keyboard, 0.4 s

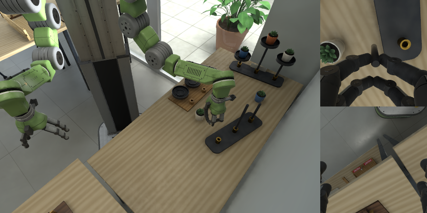R -459 689 396, 0 100 0, 97 0 23, 126, tips 18 -74 147, 18 74 147, -18 74 147, -18 -74 147. L 226 802 552, 0 100 0, 31 0 -95, 7, tips 18 13 147, 18 -10 146, -18 -5 145, -18 6 145. Base. Camera 930, -2 79 62, 100 2 0

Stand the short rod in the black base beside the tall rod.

L> d12 s34 x7
